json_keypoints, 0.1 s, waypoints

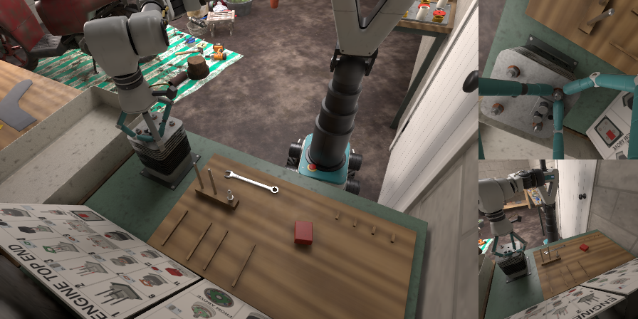R 535 -467 144, 0 0 -100, 98 -20 0, 17, tips 0 -14 167, 14 7 167, -13 8 168. Base. Camera 905 -74 662, -57 -25 -78, -32 94 -7
{"arm": {"points": [535.5, -467.0, 264.3, 516.7, -463.5, 144.4, 553.4, -470.8, 144.3], "thumb": [0.0, -14.5, 166.8], "index": [13.7, 6.9, 166.9], "middle": [-13.3, 8.1, 167.7]}, "base": [0.0, 0.0, 0.000]}

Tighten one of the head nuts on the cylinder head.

{"arm": {"points": [535.0, -467.8, 277.2, 516.4, -464.3, 157.3, 553.0, -471.6, 157.2], "thumb": [0.0, -14.1, 166.7], "index": [13.9, 7.1, 167.1], "middle": [-12.8, 8.6, 166.9]}, "base": [-0.3, -0.2, 0.000]}
